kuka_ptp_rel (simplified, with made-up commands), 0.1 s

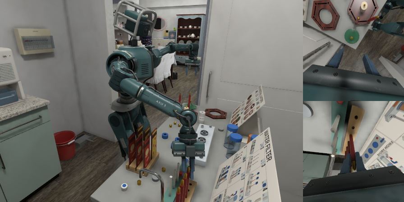R joints 96 61 -121 66 78 -61 80, 532 -578 950, 16 -38 -91, 92 39 0, 13. L joints 130 77 -119 120 -77 95 -38, 359 341 1113, 0 0 -100, -98 -18 0, 60. Torso joints 465. Base. Camera 592 -1092 1436, -35 86 -37, 93 38 1

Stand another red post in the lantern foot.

R: PTP_REL {A1 3.00, A2 0.19, A3 -2.28, A4 0.92, A5 0.99, A6 -0.73, A7 -0.18}
R: GRIP(0.0)
L: PTP_REL {A1 0.18, A2 0.03, A3 0.11, A4 -0.05, A5 0.16, A6 0.23, A7 -0.03}
SET_torso({t1 -1.5})
